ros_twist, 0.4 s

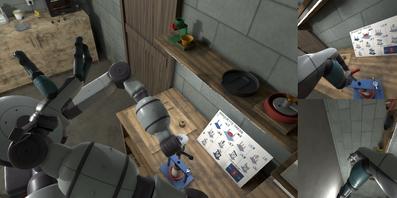R 230 -14 1047, 1 80 60, 100 2 -5, 119, tips 21 -14 152, 30 130 154, 6 130 155. L 659 -102 298, 3 -3 -100, -79 -61 0, 8, tips 21 -36 153, 24 -75 155, 9 -55 79. Base. Camera 249 -516 1331, 31 61 -73, 89 -46 -1

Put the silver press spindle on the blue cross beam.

right_twist: {linear: {x: 0.000, y: 0.000, z: 0.000}, angular: {x: 0.00, y: 0.00, z: 0.00}}
right_gripper: {position: 0.119}
right_thumb: {thumb_x: 0.000, thumb_y: 0.000, thumb_z: 0.000}
right_index: {index_x: 0.000, index_y: 0.000, index_z: 0.000}
right_middle: {middle_x: 0.000, middle_y: 0.000, middle_z: 0.000}
left_twist: {linear: {x: -0.008, y: -0.010, z: -0.034}, angular: {x: 0.00, y: 0.00, z: 0.00}}
left_gripper: {position: 0.000}
left_thumb: {thumb_x: 0.000, thumb_y: 0.000, thumb_z: 0.000}
left_index: {index_x: 0.000, index_y: 0.000, index_z: 0.000}
left_middle: {middle_x: 0.000, middle_y: 0.000, middle_z: 0.000}
cmd_vel: {linear: {x: 0.000, y: 0.000}, angular: {z: 0.000}}
